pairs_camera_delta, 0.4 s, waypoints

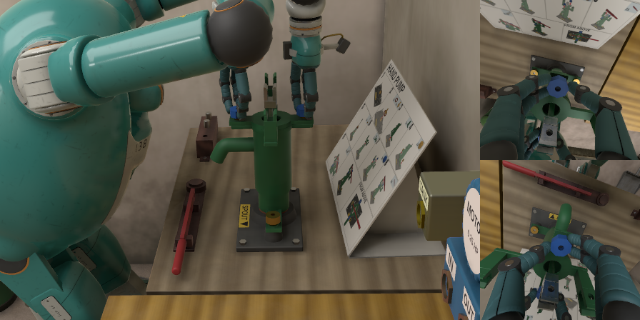R -4 -99 1357, 5 90 44, -29 -41 86, 24, tips 0 -21 145, 12 19 146, -12 21 146. L 127 -101 1349, 5 89 45, 13 44 -89, 24, tips 0 20 145, 12 -21 146, -12 -22 146. Base. Camera 757, -4 -90 -44

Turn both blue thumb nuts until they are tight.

R: position x=-2 y=-1 z=+0 rotation rx=+2.8 ry=+44.0 rz=+22.2 grip=-15 thumb thumb_x=+0 thumb_y=+12 thumb_z=-4 index index_x=+0 index_y=-8 index_z=-3 middle middle_x=+0 middle_y=-10 middle_z=-3 | L: position x=-2 y=+0 z=+0 rotation rx=+2.4 ry=+44.1 rz=+22.1 grip=-15 thumb thumb_x=+0 thumb_y=-7 thumb_z=-2 index index_x=+0 index_y=+5 index_z=-1 middle middle_x=+0 middle_y=+8 middle_z=-2 | base forward=+0 left=+0 turn_left=+0.0
